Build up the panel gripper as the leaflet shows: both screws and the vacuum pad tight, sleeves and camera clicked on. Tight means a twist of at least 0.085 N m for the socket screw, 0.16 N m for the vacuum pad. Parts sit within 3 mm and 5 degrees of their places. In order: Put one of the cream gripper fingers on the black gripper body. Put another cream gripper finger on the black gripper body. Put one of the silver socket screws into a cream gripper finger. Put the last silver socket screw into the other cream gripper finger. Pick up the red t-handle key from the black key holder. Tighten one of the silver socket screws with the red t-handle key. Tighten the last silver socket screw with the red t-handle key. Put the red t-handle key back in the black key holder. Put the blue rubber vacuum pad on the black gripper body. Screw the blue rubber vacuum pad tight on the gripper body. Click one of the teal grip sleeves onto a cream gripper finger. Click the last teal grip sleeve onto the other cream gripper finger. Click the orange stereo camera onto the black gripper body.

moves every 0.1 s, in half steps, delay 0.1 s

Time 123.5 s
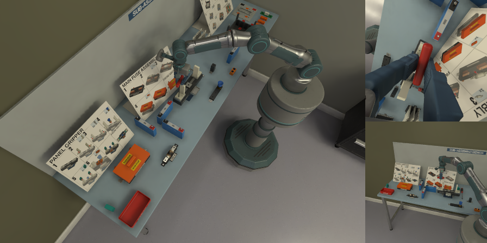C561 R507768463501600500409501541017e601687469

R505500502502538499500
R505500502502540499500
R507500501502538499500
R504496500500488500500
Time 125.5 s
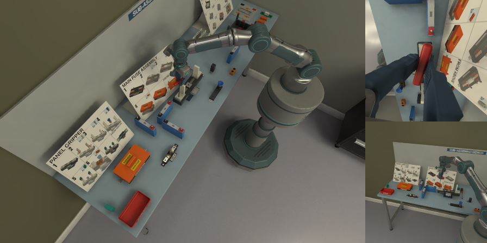C561 R508768464501600500435501576017e601685469

R504494500500474500500
R505488502
R504480500
R508474498
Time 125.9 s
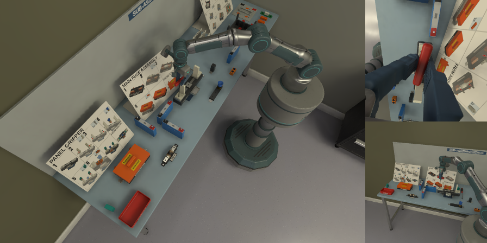C561 R508767464501600499424501565017e601685469

R520474491
R535474486500492500500
R550470483500458500500
R558468486500424500500
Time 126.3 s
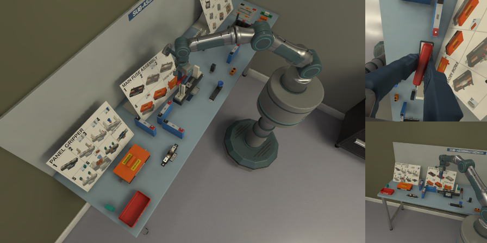C561 R511763462501600500423501564017e604680469

R563468492500404500500
R564470499500400500500
R563472508499400498500
R562474515499400498500
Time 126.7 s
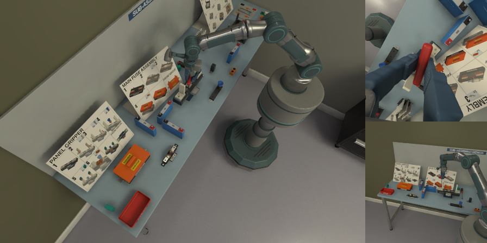C561 R523757460500600501400500507017e614667468

R561478522499400498500
R559480527500398500500
R558482534500398500500
R555484541501400497500
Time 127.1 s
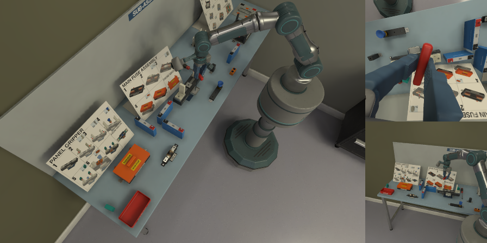C561 R535753464500600501420500439017e624656470

R550486545501400497500
R546490547501400497500
R544492550500400500500
R543494553500400500500
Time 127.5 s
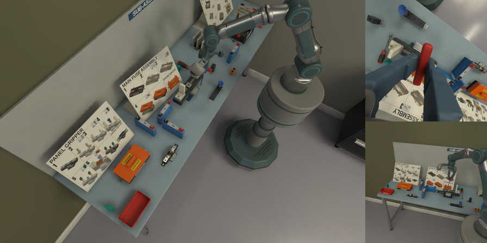C561 R545751473500600501480501402017e633649474

R538496557501398497500
R533500560501398497500
R526504561502400499500
R523506562502400499500
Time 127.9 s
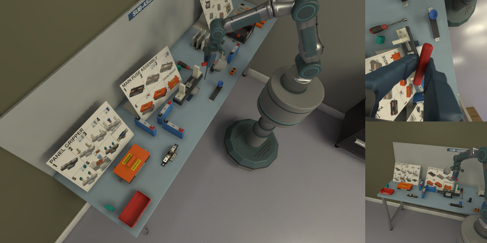C561 R552751484499600500550500414017e638646479

R517508563502400499500
R510510564502398499500
R503514563502398499500
R496516562502400499500
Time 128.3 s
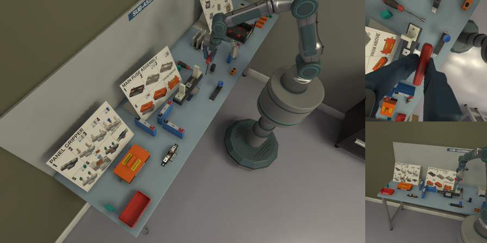C561 R555753497499600500595501468017e639645484

R488518559500400500500
R482520555500400500500
R476522551501400502500
R470524545503406501500
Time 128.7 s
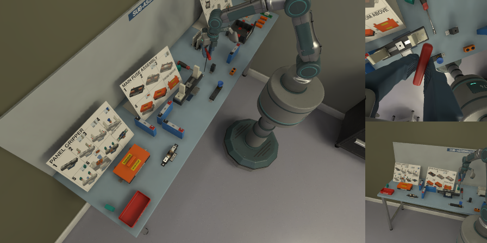C561 R553757509500600498592500539017e635649489

R471522536503430501500
R473518526501456502500
R482510518501480502500
R489504510
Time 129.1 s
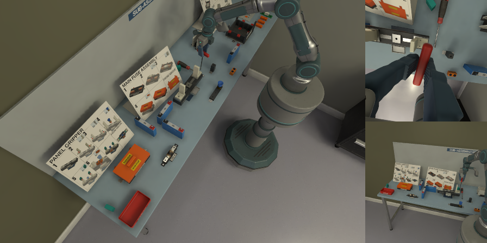C561 R546763517501600499561500579017e628655494

R497500504501500502500
hold
hold
R503502496
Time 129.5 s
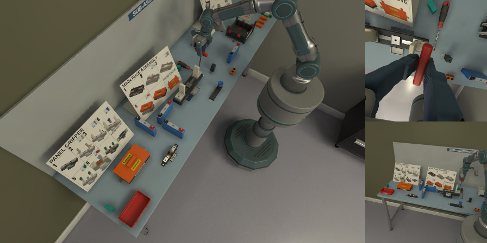C561 R544764518500600499559500581017e626656494

R502508495
R502508495
R504502498498500501500
R504504500
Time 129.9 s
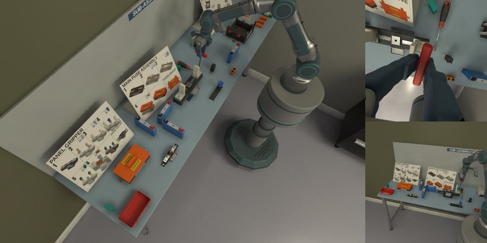C561 R544765518500600500559500581017e626657494

R504508500
hold
R502506499
hold
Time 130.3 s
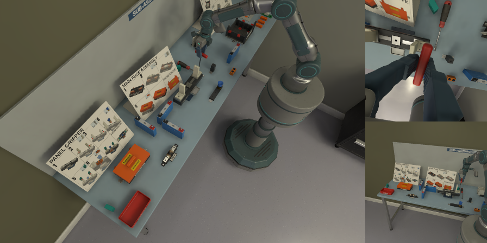C561 R544766518500600499559501581017e625657494

hold
hold
R506504499500524500500
R507504497500552500500
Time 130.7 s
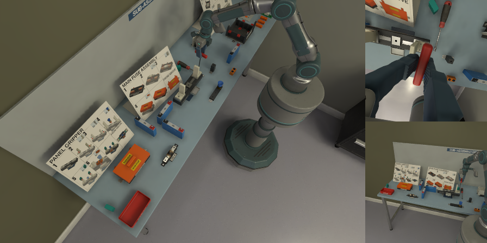C561 R544766518500600499559501581017e625657495

R509504496500584500500
R508504494500606500500
R506504493500620500500
R505504491500622500500
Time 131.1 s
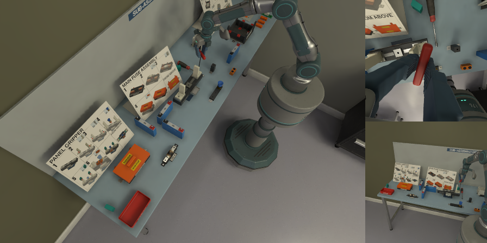C561 R545766517499600499592501540017e626656494

R503504492500624500500
R501504493498624501500
R499504494498622501500
R499504494501622502500
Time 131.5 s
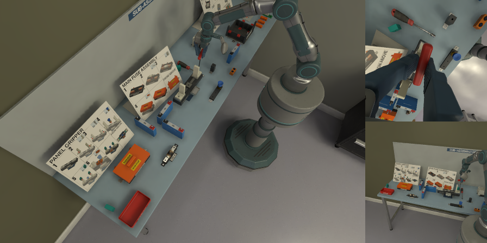C561 R545766515499600500589501455017e626656493

R497504495501622502500
R496504495501624502500
R495504498501624502500
R494504501501622502500
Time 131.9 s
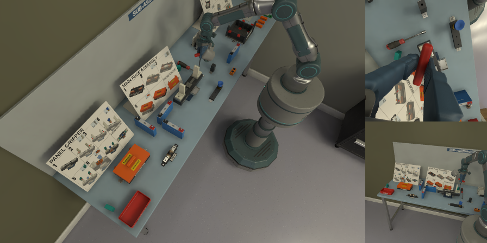C561 R544766514500600501524501403017e625657492

R495504503501622502500
R495504504501622502500
R496504506501622502500
R499504507501624502500
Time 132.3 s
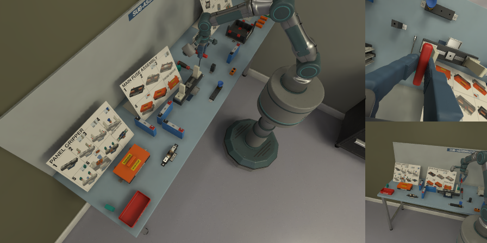C561 R542766514502600500441501419017e623659493

R500504509503624501500
R502504508503622501500
R502504510503622501500
R505504511503624501500
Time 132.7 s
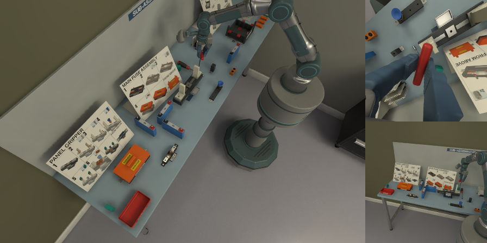C561 R541766516501600499400501493017e623660494

R507504510502624499500
R509504509504622498500
R510504506504622498500
R512504506502618499500
